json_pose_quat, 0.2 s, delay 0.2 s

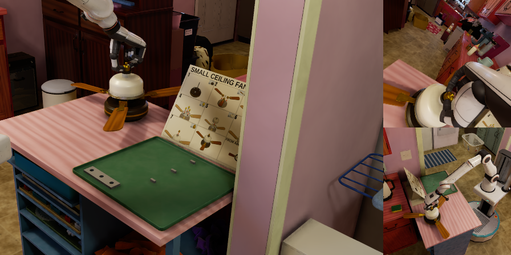R 742 -169 183, 1 0 -100, 92 -39 1, 9, tips 21 44 153, 27 85 155, 9 64 89, -14 61 79, -31 59 72. Base. Camera -764 -1047 765, 84 33 -42, 39 -92 6
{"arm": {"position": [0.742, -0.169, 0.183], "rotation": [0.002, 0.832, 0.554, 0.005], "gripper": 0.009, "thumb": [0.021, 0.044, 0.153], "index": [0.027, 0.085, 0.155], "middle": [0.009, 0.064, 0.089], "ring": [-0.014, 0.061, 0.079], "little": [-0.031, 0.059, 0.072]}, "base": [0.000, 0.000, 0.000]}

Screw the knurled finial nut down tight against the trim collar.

{"arm": {"position": [0.741, -0.169, 0.177], "rotation": [0.002, 0.878, 0.478, 0.000], "gripper": 0.000, "thumb": [0.030, 0.063, 0.146], "index": [0.028, 0.071, 0.149], "little": [-0.031, 0.059, 0.073]}}
